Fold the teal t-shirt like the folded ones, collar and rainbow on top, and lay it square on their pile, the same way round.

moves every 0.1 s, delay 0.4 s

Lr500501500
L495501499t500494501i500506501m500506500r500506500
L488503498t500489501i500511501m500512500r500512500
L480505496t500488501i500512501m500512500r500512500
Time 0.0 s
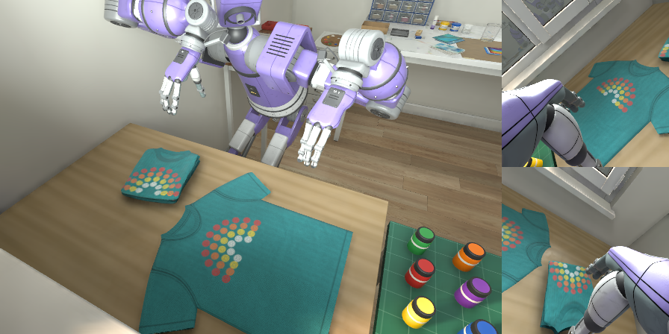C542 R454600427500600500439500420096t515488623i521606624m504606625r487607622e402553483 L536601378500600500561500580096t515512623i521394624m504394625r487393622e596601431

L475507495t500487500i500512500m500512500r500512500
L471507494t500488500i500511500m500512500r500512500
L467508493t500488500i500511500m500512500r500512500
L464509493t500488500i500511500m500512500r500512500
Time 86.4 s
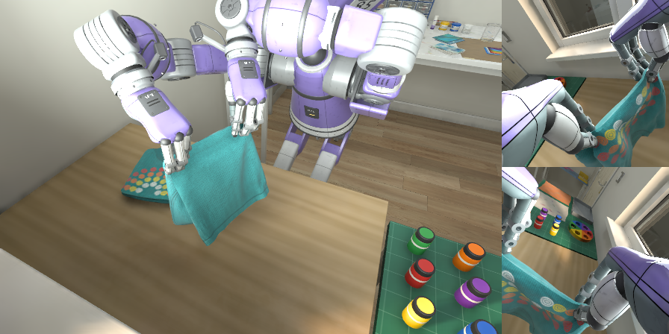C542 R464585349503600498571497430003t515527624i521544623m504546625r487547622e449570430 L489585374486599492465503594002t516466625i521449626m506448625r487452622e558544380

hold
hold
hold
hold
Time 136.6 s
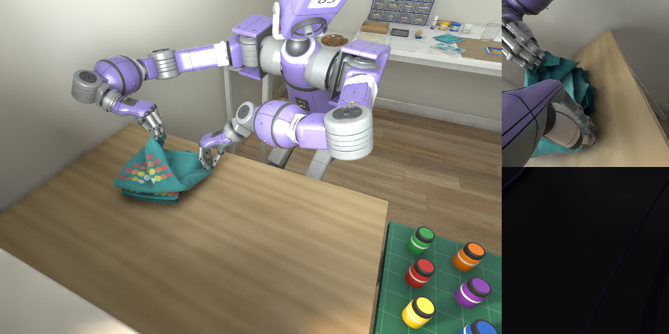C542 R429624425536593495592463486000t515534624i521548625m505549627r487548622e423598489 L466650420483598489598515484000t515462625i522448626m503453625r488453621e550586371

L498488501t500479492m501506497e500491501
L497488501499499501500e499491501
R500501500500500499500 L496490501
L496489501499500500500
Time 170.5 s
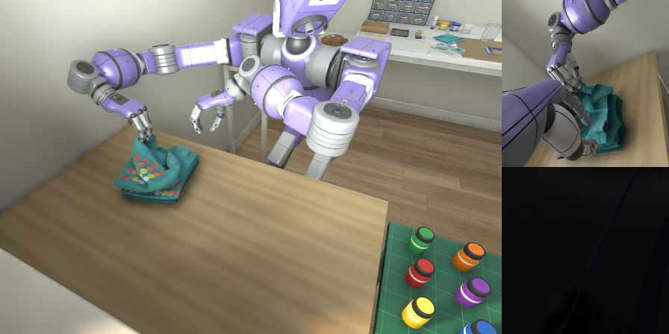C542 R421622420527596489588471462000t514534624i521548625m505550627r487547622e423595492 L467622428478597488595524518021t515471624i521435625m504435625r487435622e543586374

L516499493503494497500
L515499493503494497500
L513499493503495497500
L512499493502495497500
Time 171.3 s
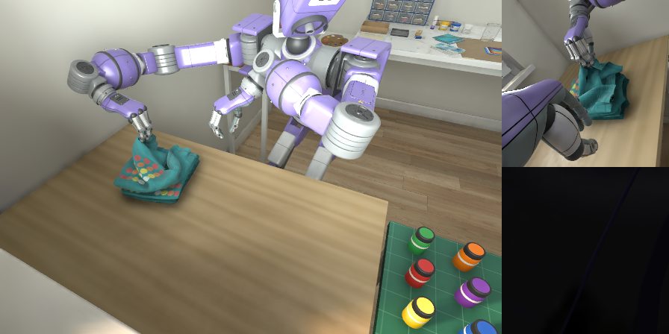C542 R421622420527596489588471462000t514534624i521548625m505550627r487547622e423595492 L480621422488599495593513535021t515471624i521435625m504435625r487435622e550585371

hold
hold
R501499498
R503497496500500501500
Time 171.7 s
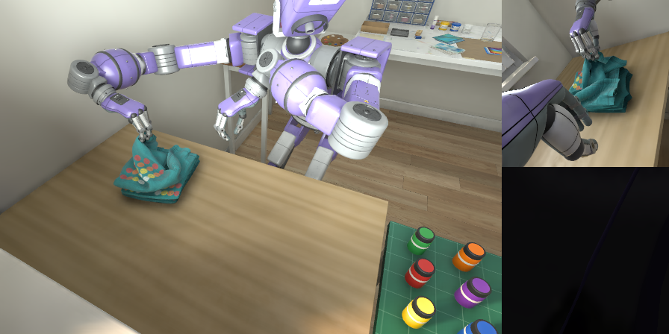C542 R421622420527596489588471462000t514534624i521548625m505550627r487547622e423595492 L483621421490599496591510539021t515471624i521435625m504435625r487435622e554585370

R505496494
R506495494500500501500
R506495493500500502500
R506495493501500502500
R508495493501500502500
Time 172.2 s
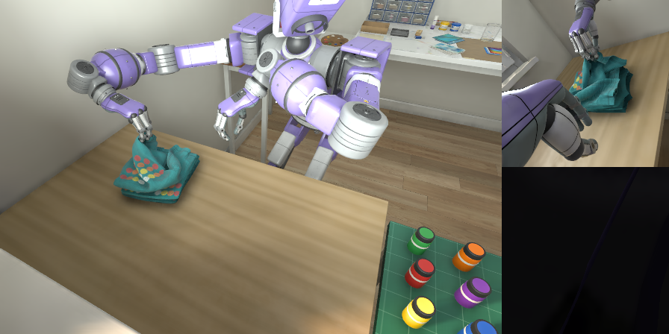C542 R422622419526596489588471462000t514534624i521548625m505549627r487547622e423595491 L483621421490599496591510539021t515471624i521435625m504435625r487435622e554585370

R508496493501500503500
R508497493501500503500
R509498493501500503500
R510499492501500503500
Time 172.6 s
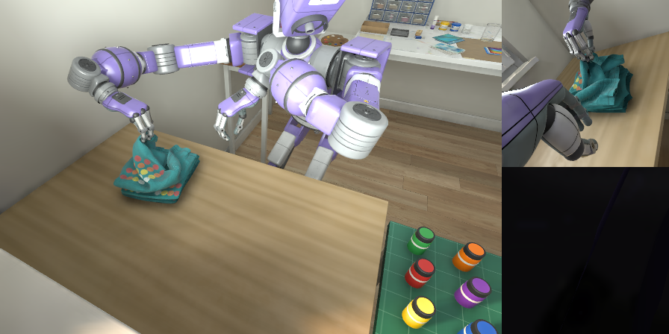C542 R425620416524597490589474462000t514533624i521548625m505549627r487547622e423593489 L483621421490599496591510539021t515471624i521435625m504435625r487435622e554585370

R510499493501500503500e500495497
R510500494501500503500
R510500496501500503500
R511501496502500504500
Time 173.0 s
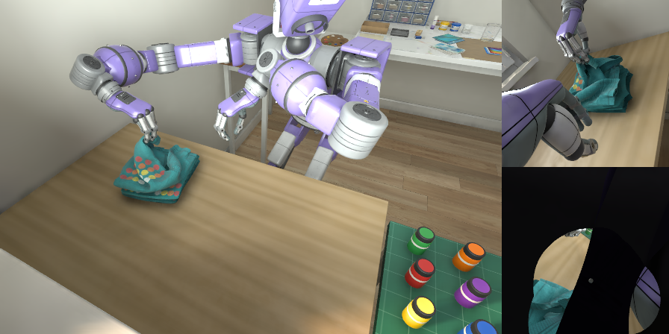C542 R428618413520598491590478462000t514533624i521548625m505549627r487547622e423593488 L483621421490599496591510539021t515471624i521435625m504435625r487435622e554585370

R511500496502500504500
R510501497501500504500
R509501498501500503500
R508501499501500503500
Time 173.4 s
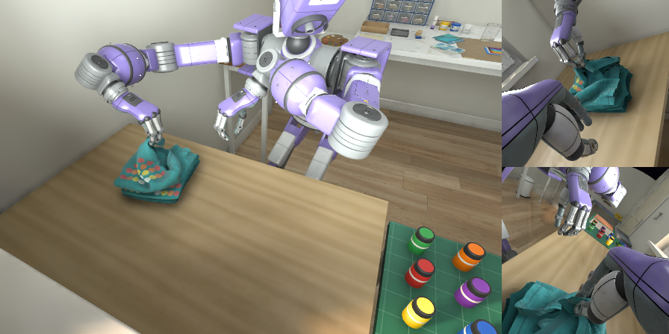C542 R433618411514599493591484461000t514533624i521548625m505549627r487547622e424591487 L483621421490599496591510539021t515471624i521435625m504435625r487435622e554585370

R508501498501500503500
R507501499501500502500
R506501499501500502500
R503501500
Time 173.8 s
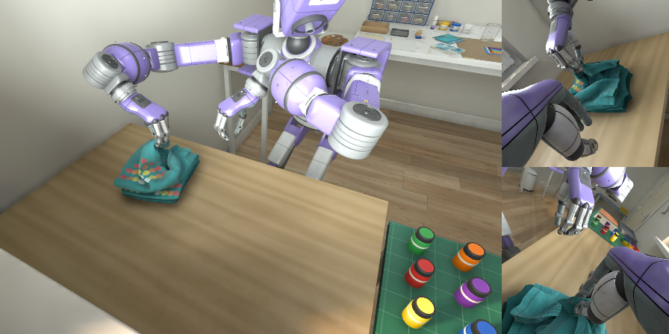C542 R437619410509599496592490461000t514533624i521548625m505549627r487547622e424591487 L483621421490599496591510539021t515471624i521435625m504435625r487435622e554585370

hold
hold
hold
hold
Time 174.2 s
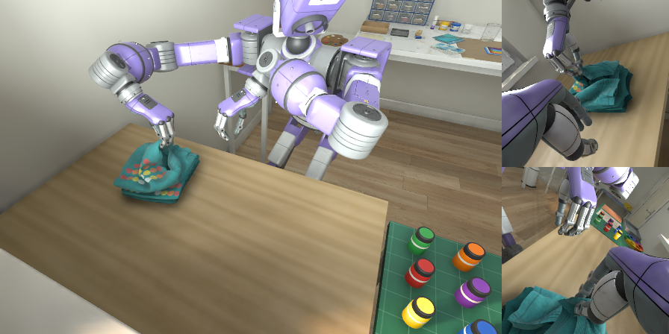C542 R439619409505600497592494461000t514533624i521548625m505549627r487547622e424590486 L483621421490599496591510539021t515471624i521435625m504435625r487435622e554585370

hold
R500500501 L499500497500502500500t500504500i500496500m500495500r500495499
R500499502 L498500493500504499500t500506500i500494500m500494500r500493499
R500499502 L497500491500505499500
R500499503501500500500 L496500489500506499500
R500499504 L496500489501508499500m500499500
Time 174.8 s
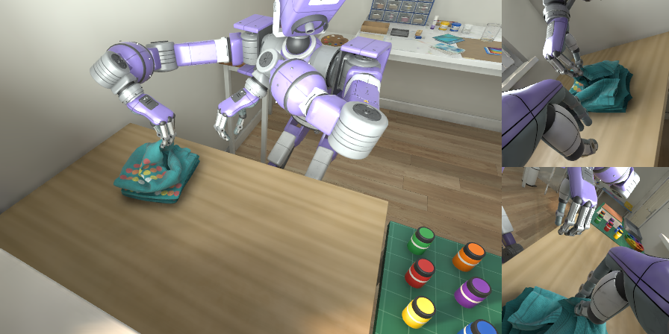C542 R440620409505600497592494461000t514533624i521548625m505549627r487547622e424590486 L483621421490599496591510539021t515471624i521435625m504435625r487435622e554585370

R499498504 L496500487501508500500
R499498505 L494500486500508500500
R500498505 L493500486500509499500
R500499506 L493500485500510499500
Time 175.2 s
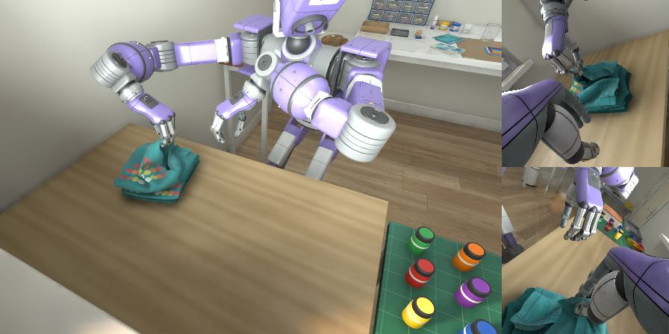C542 R440619411505600498592494461000t514533624i521548625m505549627r487547622e423590488 L482621417492600497595509531032t515477624i521429625m504430625r487428621e560586368

R500499506 L492500485500510499500
R500499506 L491500485500510499500
R499499506 L490500484500510499500e505500499
R499499506 L489500484500510499500e503500499
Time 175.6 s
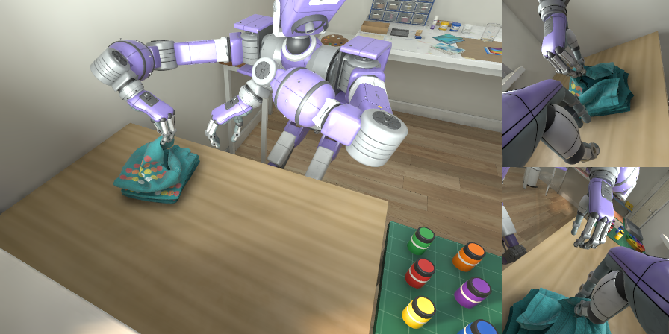C542 R439618412505600498592495461000t514533624i521548625m505549627r487547622e423590489 L480621412492600499598508520033t515477624i521429625m504429625r487428621e564588367

R500498506e499496506 L489500485500510499500e500501500
R500498506 L489500486500510499500
R500499506 L488500485500510499500
R500501507501500500500 L487501485500509499500
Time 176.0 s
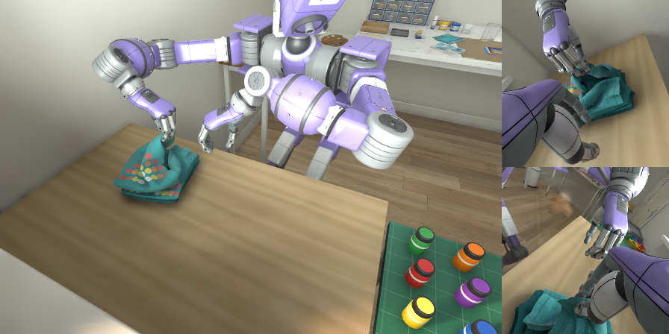C542 R439618415505600498592495461000t514533624i521548625m505549627r487547622e423590492 L475621404494600500600506503033t515477624i521429625m504429625r487428621e567589367

R500500507 L487502486500509499500
R501499506 L486503488499509499500
R501499506 L486503489499509499500
R500499506 L486503489499508499500
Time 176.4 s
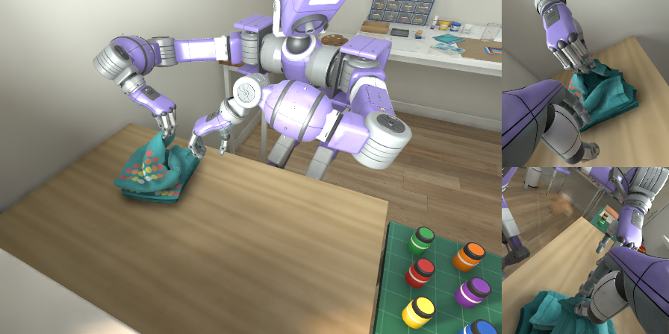C542 R439617418505600498592495461000t514533624i521548625m505549627r487547622e422589494 L471621398496600501599504489033t515477624i521429625m504429625r487428621e565589367

R500500505 L486504490500507499500
R500500505 L486504491500506499500
R500500505 L487503492499506499500
R500499505 L488503493499506500500
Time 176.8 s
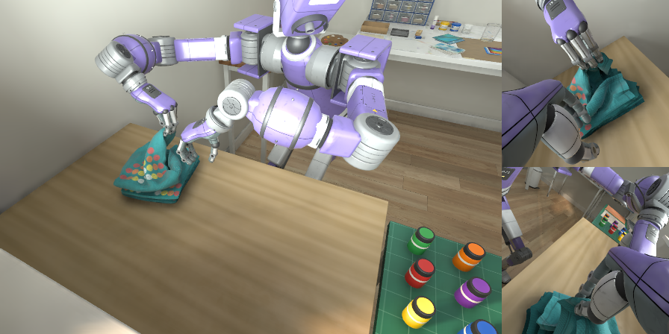C542 R439617421505600499592495461000t514533624i521548625m505549627r487547622e422589497 L465622393498600501597502476033t515477624i521429625m504429625r487428621e560591368

R500499504 L489503494500505500500
R501500503 L491503494500504499500
R501500502 L493502496500503499500
R500500501 L496501498499502500500
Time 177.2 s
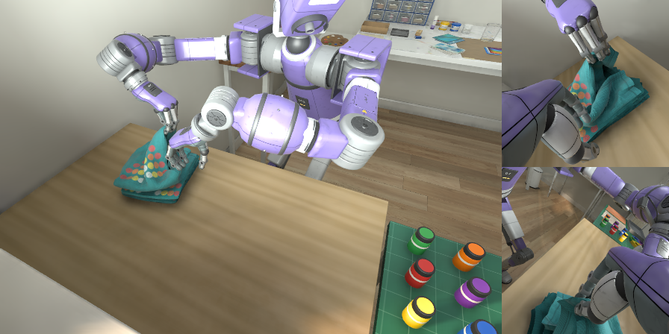C542 R439617423505600499592495461000t514533624i521548625m505549627r487547622e422590499 L459624388500600500594500466033t515477624i521429625m504429625r487428621e553592370

hold
hold
hold
hold
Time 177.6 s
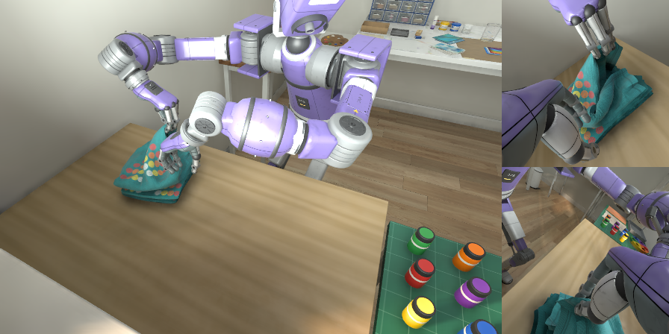C542 R440617424505600499592495461000t514533624i521548625m505549627r487547622e422590501 L455625386501600501592500460033t515477624i521429625m504429625r487428621e548593372

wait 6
L497500501500501500500
L495500502500503500500
L493501503500504500500
L493501503501505500500
L492501503501506500500e490499505
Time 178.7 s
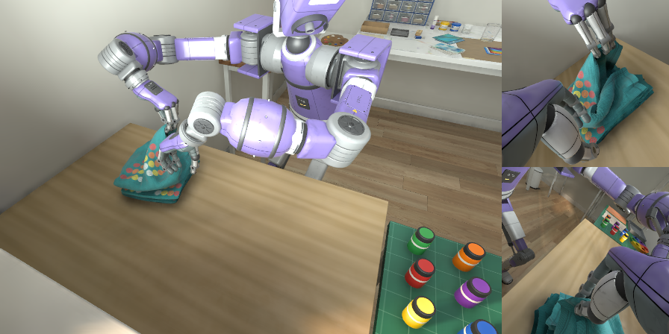C542 R440617424505600499592495461000t514533624i521548625m505549627r487547622e422590501 L455625386500600500591500459033t515477624i521429625m504429625r487428621e547593372

L491502503500506500500e490496505
L491503503500505500500e489500506
L491504503500505501500e488503506
L491505503500505501500
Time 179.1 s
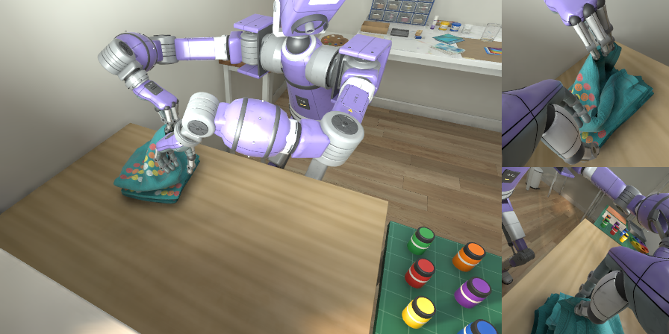C542 R440617424505600499592495461000t514533624i521548625m505549627r487547622e422590501 L452625387500600501588500453033t515477624i521429625m504429625r487428621e543593374

L492506503500505500500
L492506503500504500500
L492507502500503500500
L493507502500503500500
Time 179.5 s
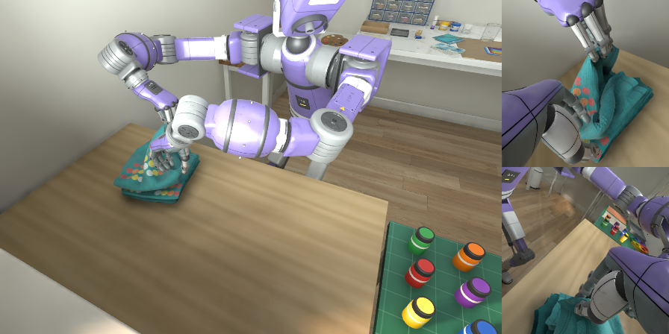C542 R440617424505600499592495461000t514533624i521548625m505549627r487547622e422590501 L448626388500600501585500447033t515477624i521429625m504429625r487428621e539593376

L494507502
L495507503
L495508502
L496510501
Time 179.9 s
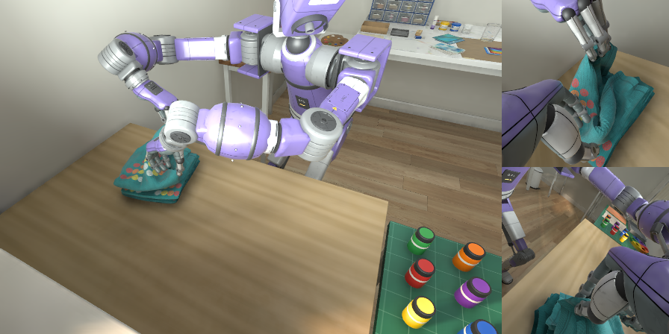C542 R440617424505600499592495461000t514533624i521548625m505549627r487547622e422590501 L445630389500600501581500441033t515477624i521429625m504429625r487428621e534594380

L497512501
L498512501
L498511501
L499509501
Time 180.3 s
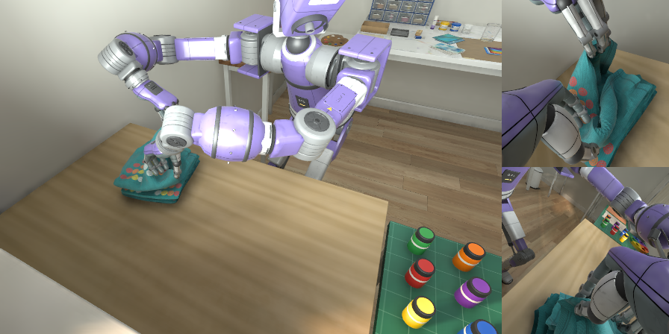C542 R440617424505600499592495461000t514533624i521548625m505549627r487547622e422590501 L443632390500600501580500440033t515477624i521429625m504429625r487428621e532595381

L499508500
hold
hold
hold
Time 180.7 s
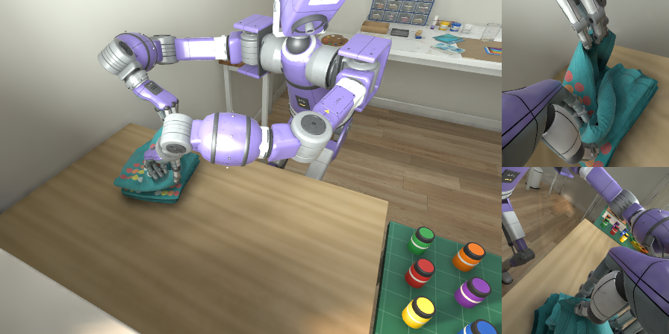C542 R440617424505600499592495461000t514533624i521548625m505549627r487547622e422590501 L441638391500600501580500440033t515477624i521429625m504429625r487428621e531598382

hold
L500500500t500496500i500504500m500504500r500504500
Lt500495500i500505500m500505500
Li500505500r500504500
Lt500496500i500505500m500505500r500504500
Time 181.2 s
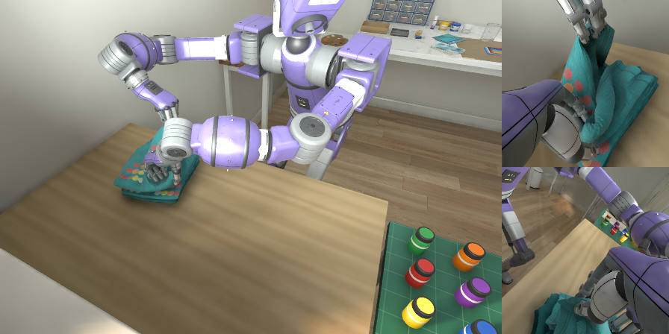C542 R440617424505600499592495461000t514533624i521548625m505549627r487547622e422590501 L441639391500600501580500440033t515477624i521429625m504429625r487428621e531599382

Lt500496500i500505500m500505500r500504500
Li500505500m500505500r500504500
Lt499496500i500506500m500505500r500504500
Lt499496500i500506500m500505500r500504500
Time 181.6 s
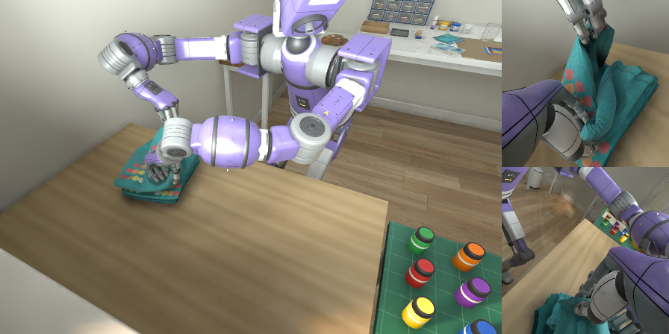C542 R440617424505600499592495461000t514533624i521548625m505549627r487548622e422590501 L441639391500600501580500440023t515473624i521434625m504434625r487432621e531599382

Lt500496500i500506500m500505500r500504500
Lt500496500i500507499m500505500r500504500
Lt500495500i500507499m500505500r500504500
Lt500495500i500508499m500505500r500504500
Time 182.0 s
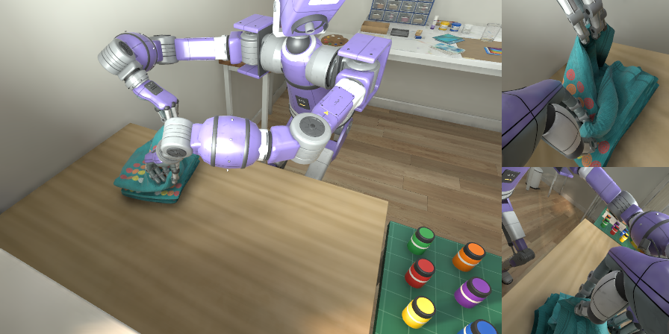C542 R440617424505600499592495461000t514533624i521548625m505549627r487548622e422590501 L441639391500600501580500440012t515468624i521441626m504441625r487438621e531599382

Lt500494500m500506500r500504500
Lt500496499i500508498m500506499r500504500
Lt500497499i499505499m500507499r500505500
Lt501483495i499511496m500505497r500508500
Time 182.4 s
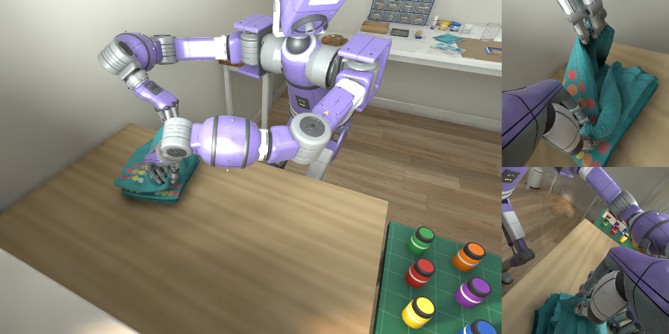C542 R440617424505600499592495461000t514533624i521548625m505549627r487548622e422590501 L441639391500600501580500440006t515466625i521445626m504445626r487442621e531599382

Lt503470489i498517493m501508495
Lt505459481i497522490m501511493
Lt505459481
Li494518491
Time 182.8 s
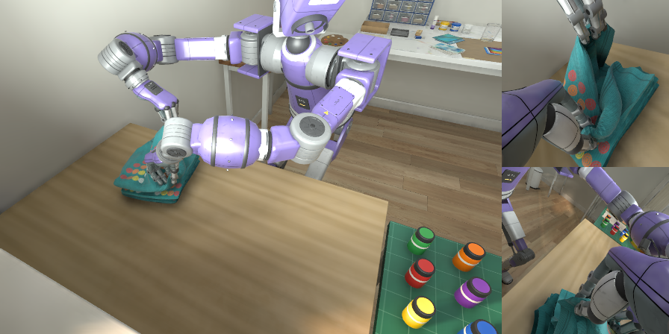C542 R440617424505600499592495461000t514533624i521548625m505549627r487548622e422590501 L441639391500600501580500440004t515468626i521448626m504449627r487448621e531599382

Li496520490
Lt507462481
Li497522489
hold
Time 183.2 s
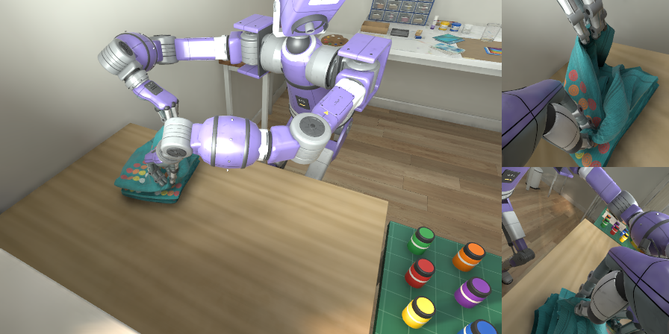C542 R440617424505600499592495461000t514533624i521548625m505549627r487548622e422590501 L441639391500600501580500440000t512464625i523451625m502450625r487453621e531599382

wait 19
R501500500 L500500499
R502500499500500501500 L500499497499501500500
R503501498 L499497496
R504501498500500501500 L499496495
R504502498500500501500 L499497495500501500500
R505502497500500501500 L500497495
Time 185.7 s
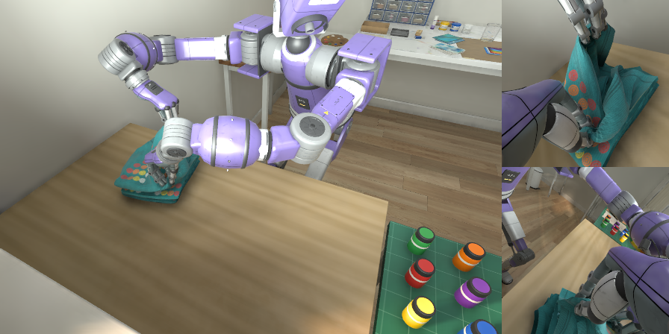C542 R440617424504600499592495461000t514533624i521548625m505549627r487548622e422590501 L441639390500600500580500440000t512463625i522449626m502450625r487453621e531599382

R505502497500500501500 L500497494500501500500
R505502498500500502500 L500497493500502500500
R505502498 L500498493
R505502498501500501500 L501499493499501500500i497523489
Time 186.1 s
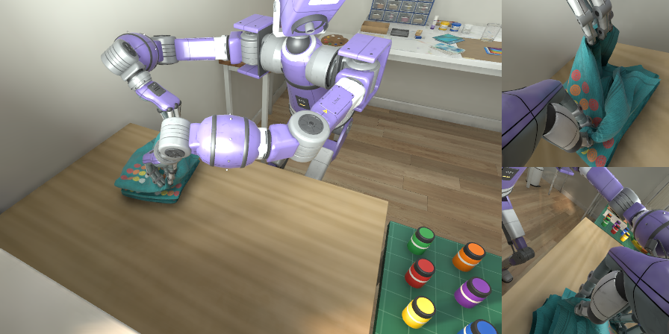C542 R441618423503600499592497461000t514533624i521548625m505549627r487548622e422590500 L441638388500600500579500439000t512463625i522449626m502450625r487453621e530598383

R505503498501500502500 L502499493499502500500
R505503498501500502500 L502500494
R505503498501500502500 L502500494500502500500
R504503498 L502501494500502500500
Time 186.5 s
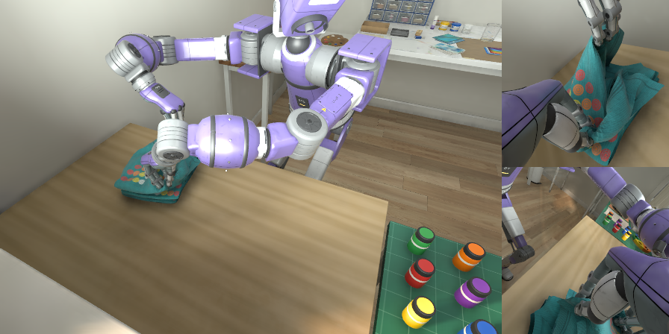C542 R444619422501600499592499461000t514533624i521548625m505549627r487548622e422590499 L441637385500600500578500437000t512463625i522449626m502450625r487453621e529597383

R504503499500500501500 L502501494500502500500
R504503499500500502500 L502501495500502500500
R504503500501500502500 L502501495500502500500
R504503500 L502502495500502500500
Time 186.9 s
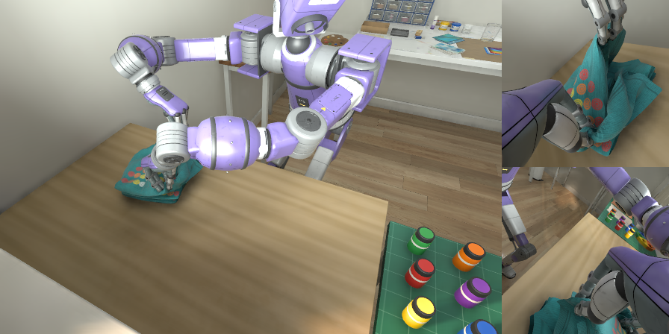C542 R446620421498600501592502461000t514533624i521548625m505549627r487548622e422590498 L442637382500600500576500435000t512463625i521449626m502450625r487453621e528596384

R503503500 L502502496
R502502500500500501500 L502502497500501499500
hold
hold
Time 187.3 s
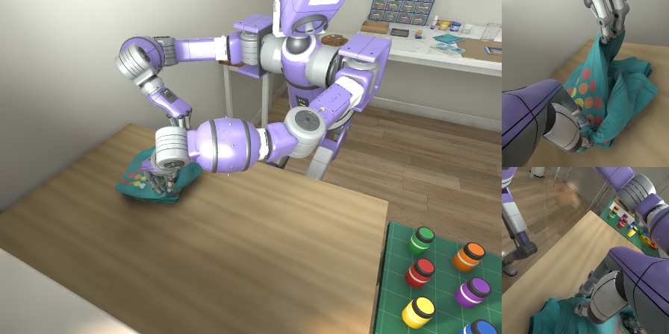C542 R447621421496600501592504461000t514533624i521548625m505549627r487548622e422590497 L443637380500600500574500433000t512463625i521449626m502450625r487453621e528596384

R500500500
hold
hold
hold
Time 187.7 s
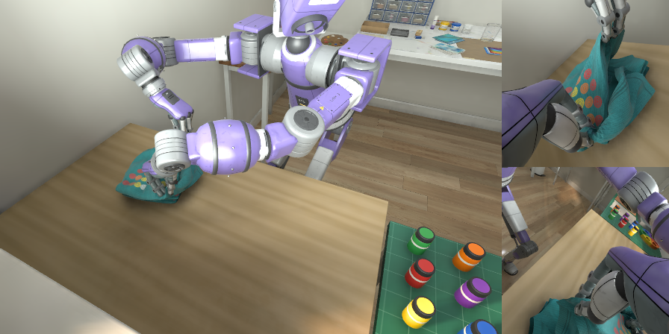C542 R448622421495600501592505461000t514533624i521548625m505549627r487548622e422590497 L443638379500600500573500432000t512463625i521449626m502450625r487453621e527596385

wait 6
R500499500 L500499500501500499500
R499498501 L499498500502499498500
R498498501500500499500 L498497501503498497500
R498498501e500496501 L498497501504498497500
R498497502 L499497501504498496500
R498497502500501499500 L499497502504497496500
R498498503 L498496503504496496500
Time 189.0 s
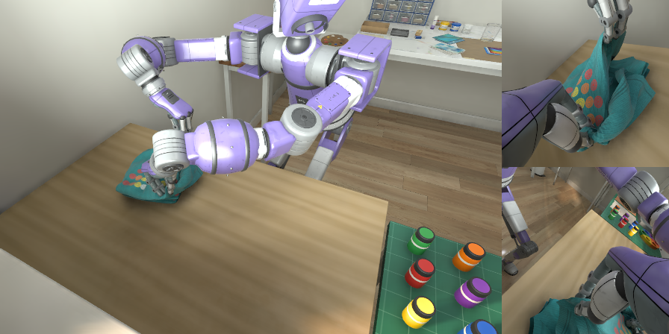C542 R448622421495600501592505461000t514533624i521548625m505549627r487548622e422590497 L443637380502600502574500433000t512463625i521449626m502450625r487453621e526595386

R497498503500500499500 L498497503504496497500
R497497503 L498498504503496498500t508463482
R498497503499500499500 L498499504502496498500e500497499
R498498503 L498500504502495498500e504499496
